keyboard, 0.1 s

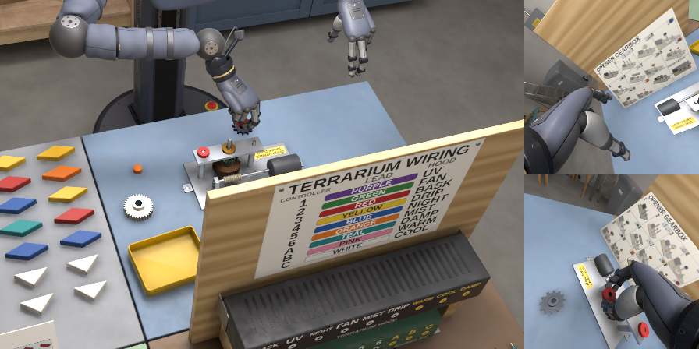R 137 1442 1324, 1 100 0, 83 -1 -56, 22, tips 16 28 124, 24 65 125, 6 65 125, -10 43 56, -22 42 51. L 353 1238 1369, 0 100 0, -43 0 90, 96, tips 15 12 123, 23 -106 124, 6 -106 125, -10 -41 67, -21 -39 60. Camera 1571, 10 78 62, 99 -13 0

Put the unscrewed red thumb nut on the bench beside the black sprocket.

R> a8 f9 w10 e4 x15
